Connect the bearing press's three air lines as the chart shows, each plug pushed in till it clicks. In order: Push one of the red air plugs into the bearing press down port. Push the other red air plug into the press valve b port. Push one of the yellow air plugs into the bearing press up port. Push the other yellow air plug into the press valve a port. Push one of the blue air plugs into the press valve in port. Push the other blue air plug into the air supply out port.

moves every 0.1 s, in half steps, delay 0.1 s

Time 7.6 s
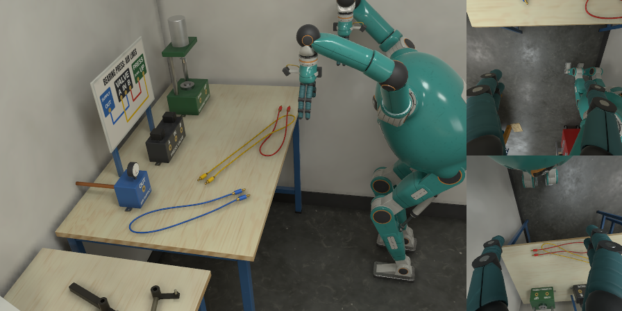C535 R592713726499600500471500404126t500425646i512574647m488574647e607680794 L545704611499600500529500596126t500575645i512426647m488426647e610683606

hold
B501501500
B502503500
B504506501
B506509501
B508513501
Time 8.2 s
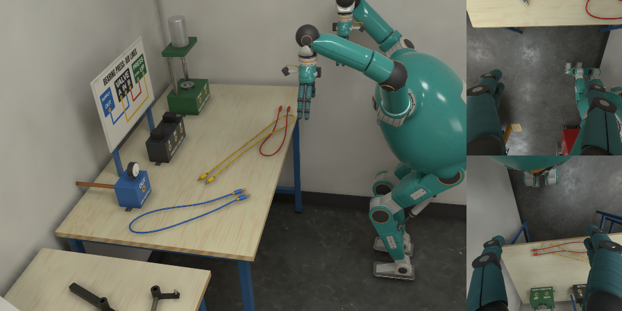C535 R591713725499600500471499404126t500425646i512574647m488574647e606680793 L544704610499600500529500596126t500575645i512426647m488426647e609683605

B511516501
B513518502
B514521502
B516524502
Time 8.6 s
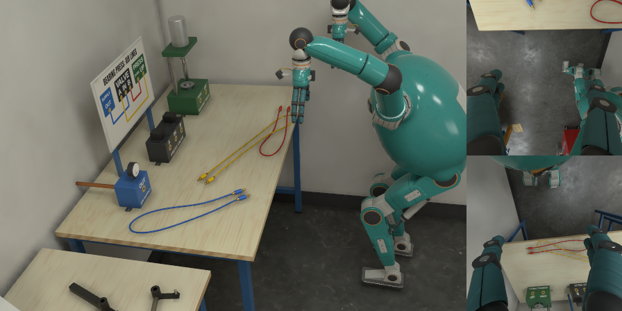C535 R584713719499600500471500404126t500425646i512574647m488574647e599680788 L538704604499600500529500596126t500575645i512426647m488426647e604683600

B517526503
B519528503
B520530503
B522532503
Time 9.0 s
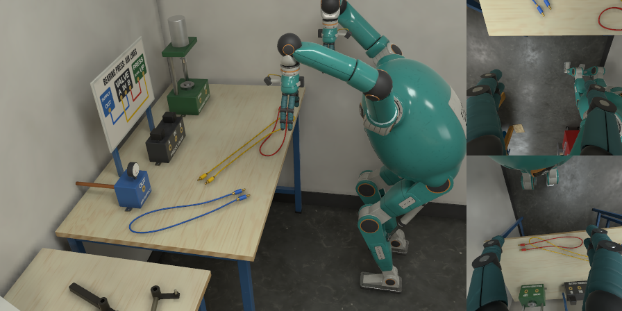C535 R574713710499600500472500404126t500425646i512574647m488574647e588680779 L529704594499600500528500596126t500575645i512426647m488426647e594683591

B523534503
B524536503
B524537504
B525537504
